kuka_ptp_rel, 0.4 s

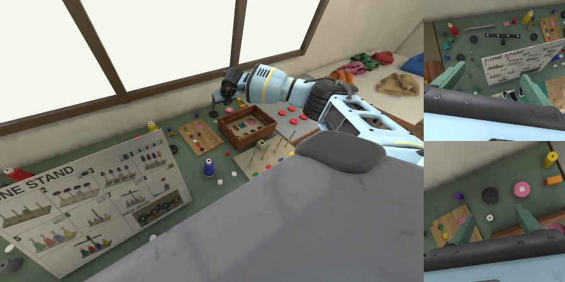R joints 96 49 -83 76 -119 61 43, 669 -392 922, 49 -10 -86, -17 -98 1, 78. L joints 107 74 -43 120 -80 100 23, 416 345 1225, 46 -22 -86, -43 -90 0, 110. Torso joints 456. Base. Head -30 50. Camera 151 -37 1367, 56 -32 -77, -50 -87 0

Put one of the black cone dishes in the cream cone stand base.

R: PTP_REL {A1 0.02, A2 0.03, A3 0.00, A4 0.12, A5 -0.05, A6 0.05, A7 0.09}
L: PTP_REL {A1 0.04, A2 0.05, A3 0.05, A4 -0.05, A5 0.07, A6 0.04, A7 -0.06}
SET_base({forward 10.0, left 14.8, turn_left -0.57})
